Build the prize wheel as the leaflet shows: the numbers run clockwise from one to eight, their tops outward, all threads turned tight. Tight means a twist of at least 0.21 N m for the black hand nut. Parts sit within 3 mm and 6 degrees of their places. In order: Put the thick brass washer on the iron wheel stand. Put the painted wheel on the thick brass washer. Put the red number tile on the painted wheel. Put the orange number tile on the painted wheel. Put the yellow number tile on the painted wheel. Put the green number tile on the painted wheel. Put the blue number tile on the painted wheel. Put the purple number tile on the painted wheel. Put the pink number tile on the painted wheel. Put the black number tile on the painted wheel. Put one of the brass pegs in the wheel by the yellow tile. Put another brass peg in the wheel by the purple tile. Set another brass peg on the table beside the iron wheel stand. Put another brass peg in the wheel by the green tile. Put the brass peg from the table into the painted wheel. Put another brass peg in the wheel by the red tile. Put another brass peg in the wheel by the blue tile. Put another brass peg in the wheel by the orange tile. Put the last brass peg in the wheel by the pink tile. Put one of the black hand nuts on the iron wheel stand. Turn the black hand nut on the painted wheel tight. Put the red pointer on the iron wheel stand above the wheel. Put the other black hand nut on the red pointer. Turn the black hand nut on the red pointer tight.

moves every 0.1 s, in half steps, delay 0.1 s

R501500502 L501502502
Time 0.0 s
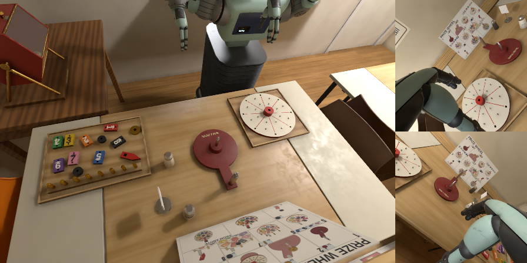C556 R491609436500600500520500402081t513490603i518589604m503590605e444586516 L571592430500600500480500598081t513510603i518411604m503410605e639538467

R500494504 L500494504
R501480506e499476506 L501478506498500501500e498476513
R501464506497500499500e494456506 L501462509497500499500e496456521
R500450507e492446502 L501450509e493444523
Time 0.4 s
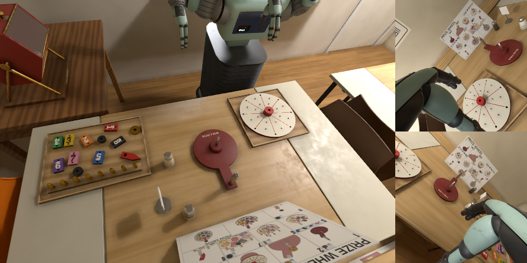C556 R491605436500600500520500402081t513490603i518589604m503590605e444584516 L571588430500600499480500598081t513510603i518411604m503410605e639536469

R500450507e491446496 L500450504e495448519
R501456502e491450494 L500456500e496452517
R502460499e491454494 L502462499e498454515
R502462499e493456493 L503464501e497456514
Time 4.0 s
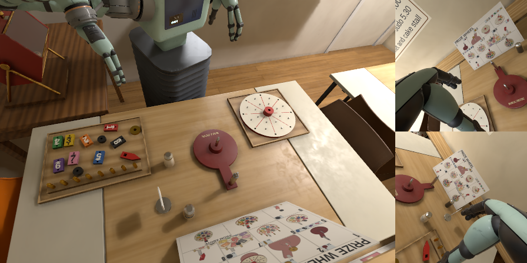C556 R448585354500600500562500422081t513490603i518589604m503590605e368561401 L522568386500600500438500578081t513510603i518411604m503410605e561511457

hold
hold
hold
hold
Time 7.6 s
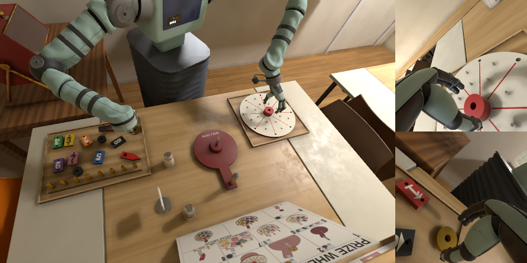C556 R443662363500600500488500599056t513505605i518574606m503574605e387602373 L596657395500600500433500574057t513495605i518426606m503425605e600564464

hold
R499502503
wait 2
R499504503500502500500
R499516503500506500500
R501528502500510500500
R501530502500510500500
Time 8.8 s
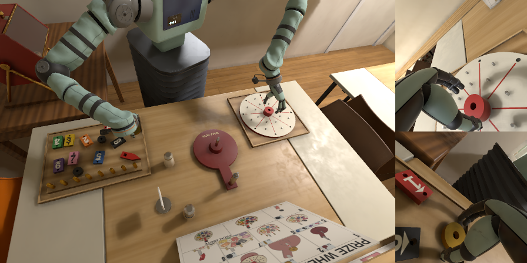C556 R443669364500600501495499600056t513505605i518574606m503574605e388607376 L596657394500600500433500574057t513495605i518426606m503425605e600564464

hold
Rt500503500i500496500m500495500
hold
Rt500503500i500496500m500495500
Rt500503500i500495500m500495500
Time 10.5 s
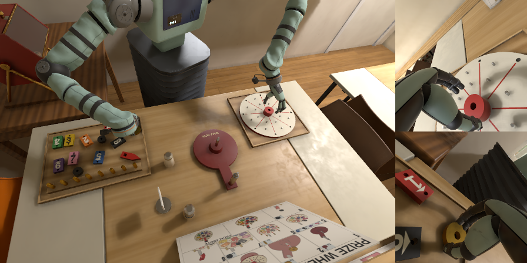C556 R443669364500600501495499600034t513514604i518561605m503561605e388608376 L596657394500600500433500574057t513495605i518426606m503425605e600564464

Rt501524494i500485496
R499494503
R499486503
R509476499500504500500
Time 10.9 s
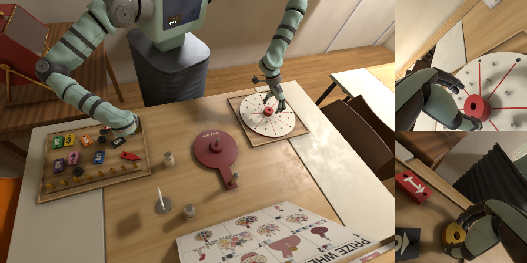C556 R443668364500600501495499600034t513514604i519560605m504560605e388607376 L596657394500600500433500574057t513495605i518426606m503425605e600564464

R526466496500512500500
R549464491500524500500
R573468488500536500500t502528492i498483495m500490497e529510478
R589470485500542500500
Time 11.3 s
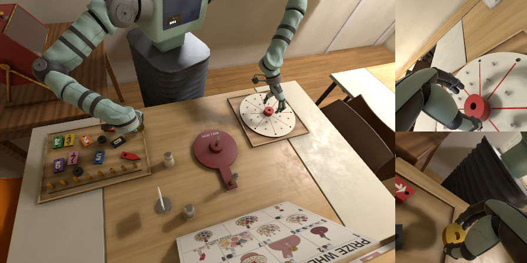C556 R451661362500600500508500600034t513514604i519560605m504560605e389604372 L596657394500600500433500574057t513495605i518426606m503425605e600564464

R599472481499548498500
R605472480499550498500m501489497
R608472481499552498500
R608472481499552498500
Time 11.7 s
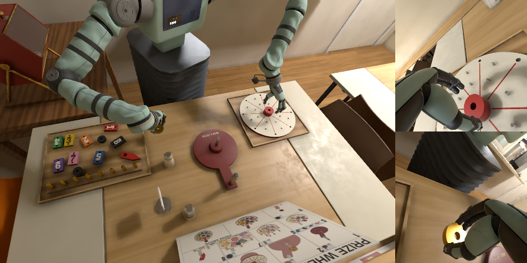C556 R473655358499600500542500591034t513514604i518560605m503561605e399608367 L596657394500600500432500574057t513495605i518426606m503425605e600564464

R608472481499552498500e561522481
R608472481499552498500
R608472481498552497500
R610474480496552498500
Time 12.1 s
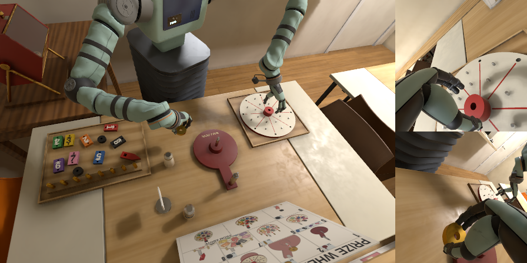C556 R497648353499600501574500568034t513514604i518560605m503561605e413612362 L596657394500600500433500574057t513495605i518426606m503425605e600564464

R610472480496552498500
R605476480498552497500
R599482481498550497500e574508494
R583498486498540497500
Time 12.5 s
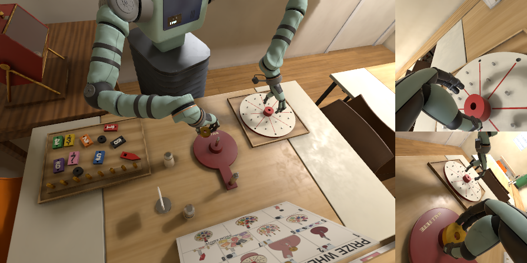C556 R520643348499600500594501535034t513514604i518560605m503561605e429612357 L596657394500600500432500574057t513495605i518426606m503425605e600564464

R559518492499528498500
R532522494497518499500
R511512498
R501504502
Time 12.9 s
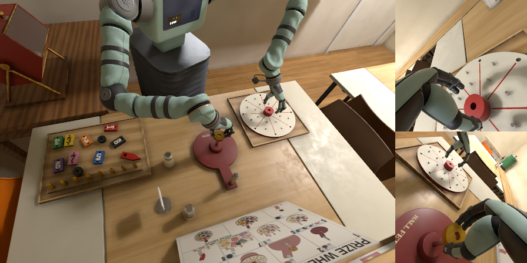C556 R531645346499600500599501517034t513514604i518560605m503561605e440615358 L596657394500600500433500574057t513495605i518426606m503425605e600564464

R498502501499500498500
Rt501527492m501489496
hold
R499502503499500498500
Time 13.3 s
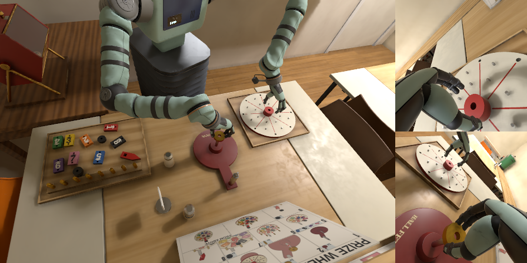C556 R531646346500600499599500517034t513514604i518560605m503561605e440615359 L596657395500600500433500574057t513495605i518426606m503425605e600564464

R498504504496500498500
R498508504496500498500
R497514502
R498518501
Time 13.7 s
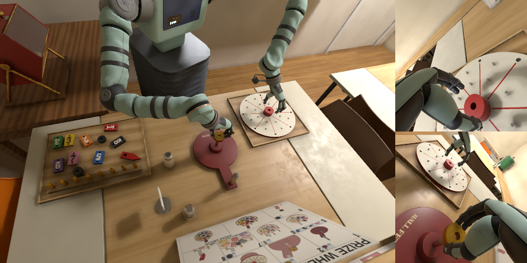C556 R531647346502600497599499517034t513514604i518560605m504560605e439616359 L596657395500600500433500574057t513495605i518426606m503425605e600564464

R499518503
R499514503
hold
hold
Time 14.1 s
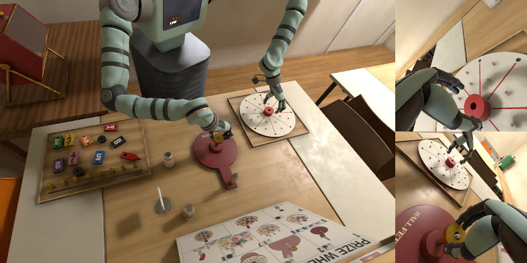C556 R531650346501600498599499517034t513514604i518560605m504560605e439618360 L596657394500600500433500574057t513495605i518426606m503425605e600564464

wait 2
R500502500
R500506500
R499508503
R499510503
R498512501
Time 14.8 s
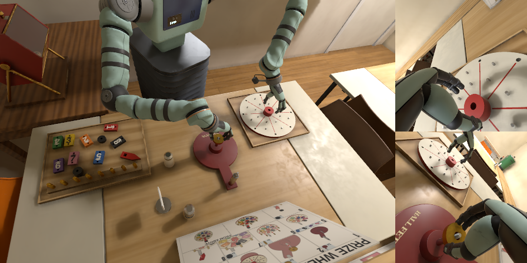C556 R531651346501600497599499517034t513514604i518560605m504560605e439618361 L596657394500600500433500574057t513495605i518426606m503425605e600564464

R498522501
R499534503
R499540503
R498540501
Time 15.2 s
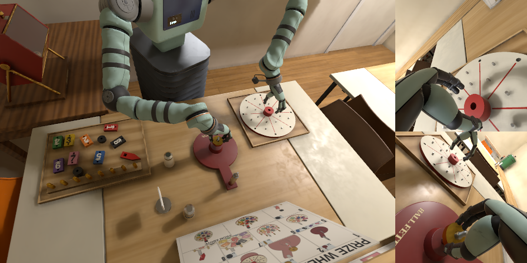C556 R531656346501600498599499517034t513514604i518560605m504560605e439621362 L596657394500600500433500574057t513495605i518426606m503425605e600564464

R498530501
R498518501
hold
hold
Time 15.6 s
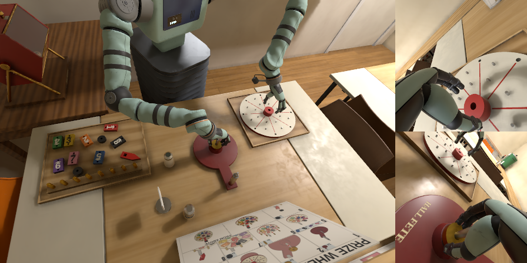C556 R531663346501600498599499517034t513514604i518560605m504560605e439623364 L596657394500600500433500574057t513495605i518426606m503425605e600564464

hold
R499504503t500514497i499492498m500494498
Rt500501500i500500501m500499500
Rt500499500i500501500m500501500
Rt500499500i500502500m500502500
Rt500499500i500502500m500502500
Rt500498500i500503500m500503500
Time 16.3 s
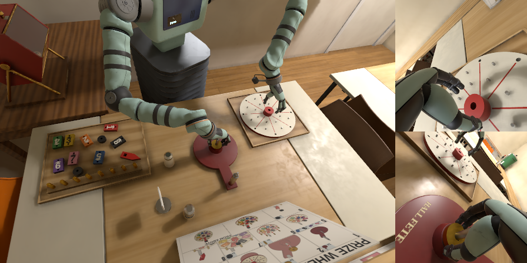C556 R531663346501600497599499517038t512511604i518562605m503562605e439623364 L596657395500600500433500574057t513495605i518426606m503425605e600564464

Rt501493500i500508500m500509500
Rt500493500i500510500m500510500
Rt500495500m500508500
hold
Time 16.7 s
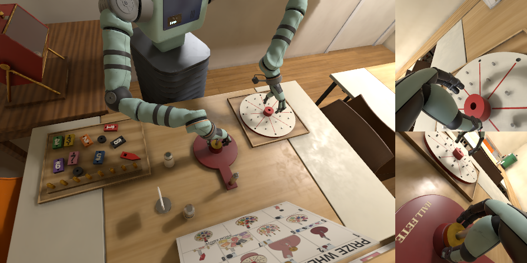C556 R531663346501600497599499517051t513506604i518569605m503570605e439623364 L596657395500600500433500574057t513495605i518426606m503425605e600564464

Rt500500501i500502500
Rt500501500
R500494500
R500480500
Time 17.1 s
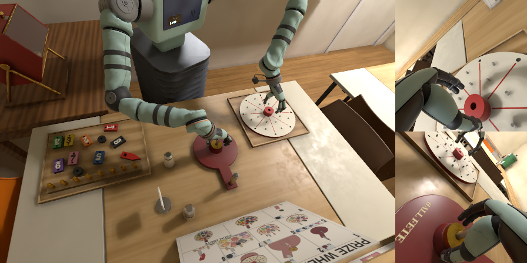C556 R531663346501600497599499517056t512505605i518573605m503573605e439623364 L596657395500600500433500574057t513495605i518426606m503425605e600564464

R498468501
R498460501
R498456501
R499452503
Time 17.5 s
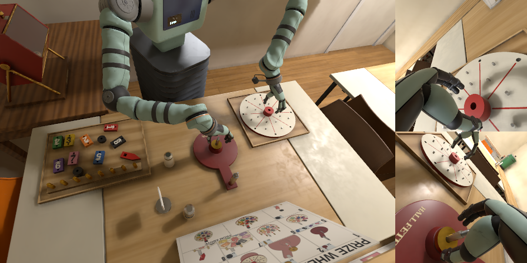C556 R531655346502600497599499517056t513505604i518573605m503573605e439621362 L596657395500600500433500574057t513495605i518426606m503425605e600564464

R488452503500496500500
R471454506500488500500
R444466509501478502500e460484492
R415488515501468502500
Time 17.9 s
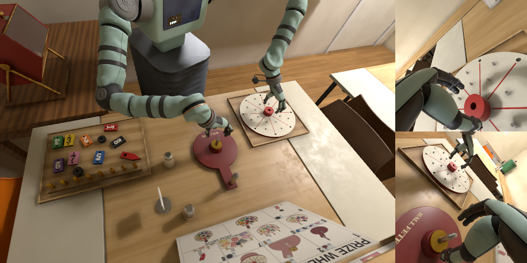C556 R527645347502600497597499523056t513505604i518574605m503573605e436615359 L596657395500600500433500574057t513495605i518426606m503425605e600564464

R396508517501460502500
R385520519501456502500
R382524521502454503500
R382524521502454503500
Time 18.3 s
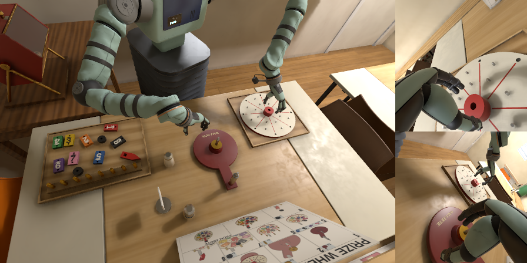C556 R504646351502600497586500550056t513505604i518574605m503573605e419613360 L596657394500600500433500574057t513495605i518426606m503425605e600564464

R382524521502454503500
R382524521502454503500e430480527
R381526520502454503500e435480528
R382526521502454503500e438472529
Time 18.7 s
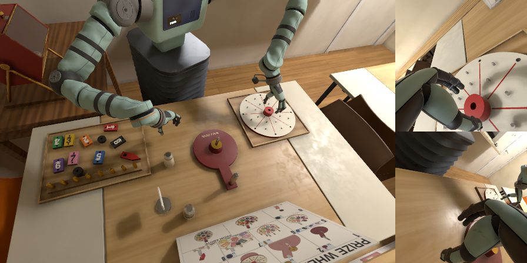C556 R478651355502600498565501576056t513505604i518574605m503573605e402609366 L596657395500600500433500574057t513495605i518426606m503425605e600564464

R382524521502454503500e442468528
R382524521502454503500
R382526521502454503500
R382524521501452502500
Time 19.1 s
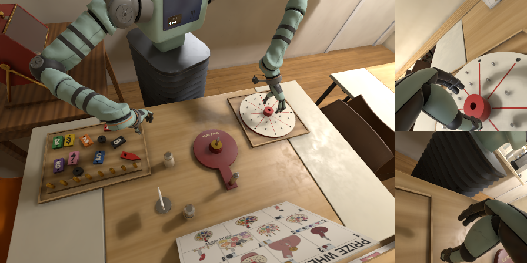C556 R453656359501600499535501594056t513505604i518574605m503573605e388603373 L596657395500600500433500574057t513495605i518426606m503425605e600564464

R382524521501454502500
R384524522500456504500
R397520519500460504500e467478534
R418516515501468502500
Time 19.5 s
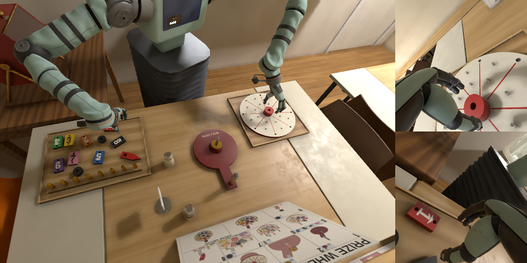C556 R428660363501600499503501600056t513505604i518574605m503573605e378595381 L596657394500600500433500574057t513495605i518426606m503425605e600564464

R448512511501478502500
R477506505
hold
hold
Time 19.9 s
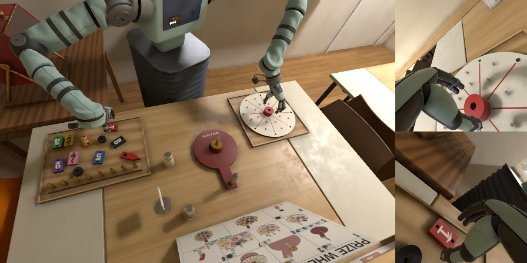C556 R419662365501600500490500599056t513505604i518574605m503573605e374593386 L596657394500600500432500574057t513495605i518426606m503425605e600564464

R499502503
L499510503
L499528503
L499538503
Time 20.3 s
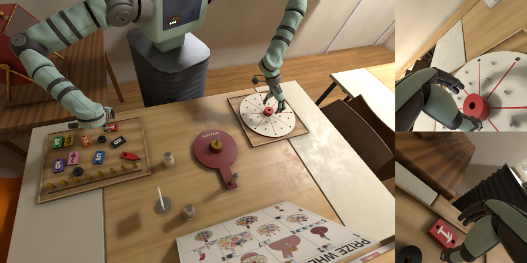C556 R419662365500600500490500599056t513505604i518574605m503573605e374593386 L596658395500600500432500574057t513495605i518426606m503425605e600565464

L499536503
L499526503498498501500
hold
hold
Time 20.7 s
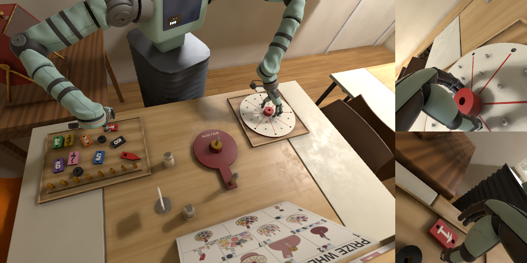C556 R419662365500600500490500599056t513505604i518574605m503573605e374593386 L596665395500600500432500573057t513495605i518426606m503425605e600570463

hold
Lt500497500i500503500m500505500
L501502502
Lt500497500i500504500m500505500
Lt500497500i500504500m500505500
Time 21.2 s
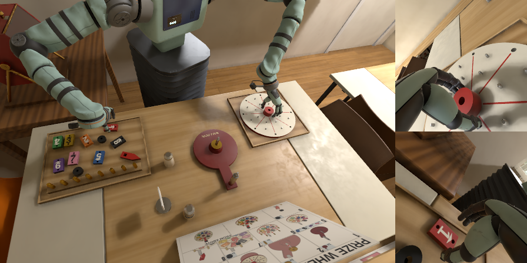C556 R419662365500600500490500599056t513505604i518574605m503573605e374593386 L596665395500600500432500573052t513493605i518428606m504429605e600570463

Lt500497500i500504500m500505500
Lt500497500i500504500m500505500
Lt500497500i500505500m500505500
Lt500496500i500505500m500505500
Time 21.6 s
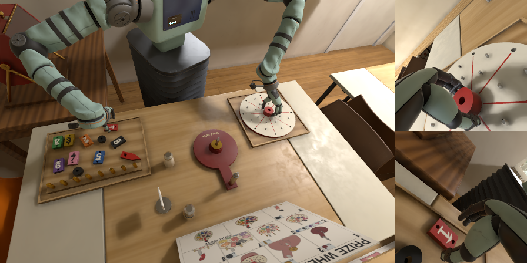C556 R419662365500600500490500599056t513505604i518574605m503573605e374593386 L596665395500600500432500573044t513490605i518433606m504435605e600570463

Li500502500m500501500
Lt500496500i500500499
Lt500495500
hold
Lt500494499i500505500m500503499
Lt501484496i500512498m500507498
Lt502473492i499519496m500511497
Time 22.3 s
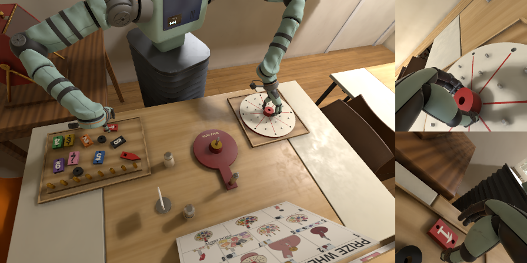C556 R419662365500600500490500599056t513505604i518574605m503573605e374593386 L596665395500600500432500573038t513485605i518434605m504436605e600570463

Lt502471491i499520496m500511497
Lt501478494i499516497m500510498
Lt501480495i499514497m500509498
Lt502477493i499516496m501510497
Lt502473492i499518496m501511497
Lt503471490i499520495
L499494503t501478494i500514497m500508497
L499482503t501479495m500508498
L496466498t502476493i500516496m500509497
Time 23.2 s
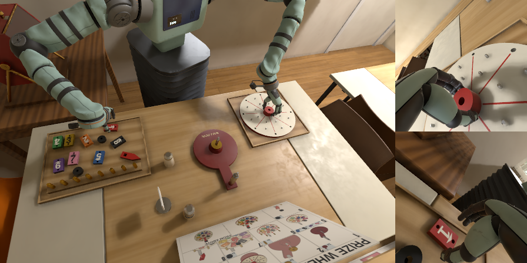C556 R419662365500600500490500599056t513505604i518574605m503573605e374593386 L596664395500600500432500573035t513484604i518436605m503437605e600570463

L489456493500502500500t502474492i499517496m501511497
L474448481t502471490i498519495m501512496
L454450467500504500500
L437456454500506500500
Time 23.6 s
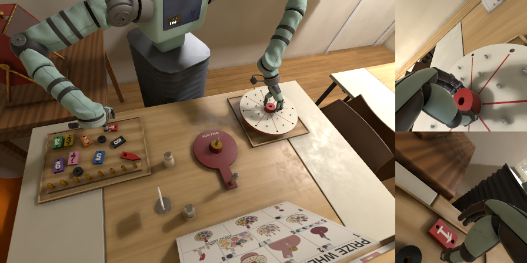C556 R419662365500600500490500599056t513505604i518574605m503573605e374593386 L592654392500600500433500574034t513484604i518437605m503437605e599564462

L424462446500506500500t502471491
L417464441500506500500
L415464438500506500500
L412466437500508500500
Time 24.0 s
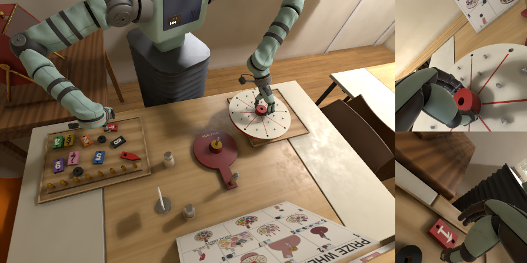C556 R419662365500600500490500599056t513505604i518574605m503573605e374593386 L575647379500600500436500577034t513484604i518437605m503437605e592559451

L412466437500508500500
L414466436497508499500
L414466436497508499500
L413466439498506501500
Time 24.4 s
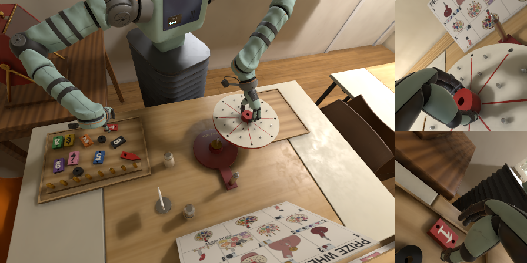C556 R419662365500600500490500599056t513505604i518574605m503573605e374593386 L556639364500600500441500581034t513484604i518437605m503437605e579557438

L413466439498506501500
L417476441500508500500
L423492444497508499500
L441514457
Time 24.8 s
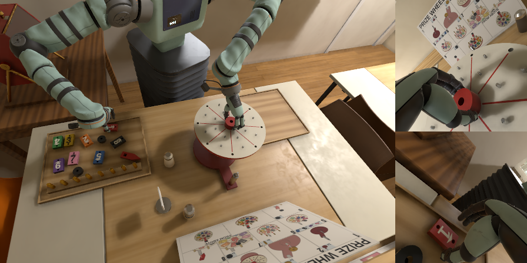C556 R419662365500600500490500599056t513505604i518574605m503573605e374593386 L537634350500600501445499584034t513484604i518437605m503437605e563558428

L466534476498502501500
L485534491
L497518499
hold
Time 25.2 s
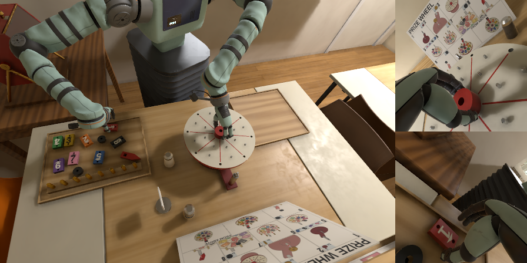C556 R419662365500600500490500599056t513505604i518574605m503573605e374593386 L530640345499600500446499584034t513484604i518437605m503437605e554565423

hold
L499498503
L499500503499502498500
L499504503
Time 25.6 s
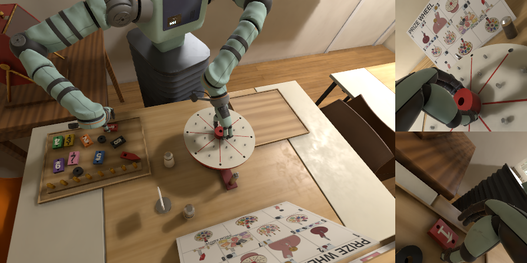C556 R419662365500600500490500599056t513505604i518574605m503573605e374593386 L530640345500600500447500585034t513484604i518437605m503437605e554566423

L499506503499504498500
L499506503499504498500
L500508504
L502512503
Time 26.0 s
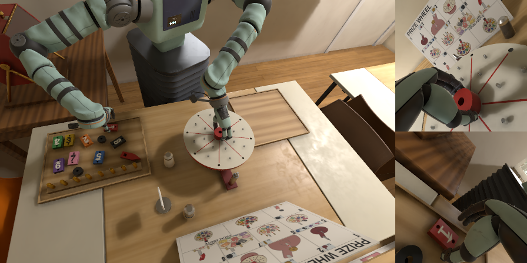C556 R419662365500600500490500599056t513505604i518574605m503573605e374593386 L530642345501600499449501586034t513484604i518437605m503437605e553567423

L501514502
L499514503
L499510503
hold
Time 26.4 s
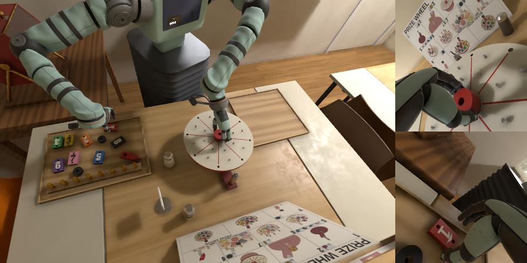C556 R419662365500600500490500599056t513505604i518574605m503573605e374593386 L530646345501600499449501586034t513484604i518437605m503437605e553569423

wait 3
L500498504
hold
L500498504
hold
hold
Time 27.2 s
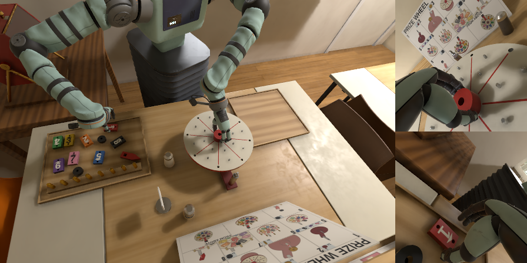C556 R419662365500600500490500599056t513505604i518574605m503573605e374593386 L530646345501600499449501586034t513484604i518437605m503437605e553569423

L500498504500502500500
L500500504
L499502503
L499504503
L499506503
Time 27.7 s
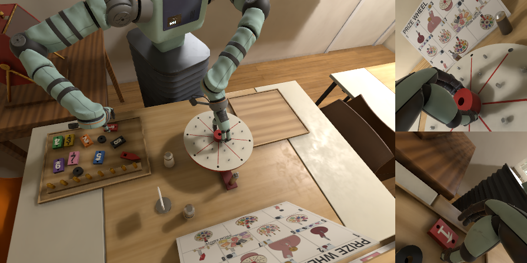C556 R419662365500600500490500599056t513505604i518574605m503573605e374593386 L530646345501600499450501586034t513484604i518437605m503437605e553570423

L499510503
L499516503
L500522504
L500526504
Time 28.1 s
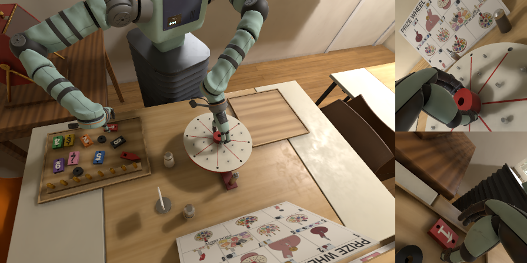C556 R419662365500600500490500599056t513505604i518574605m503573605e374593386 L530649345501600499450501586034t513484604i518437605m503437605e553572423

L500528504t501472491m502512496
L500524504
L500516504
L500508504
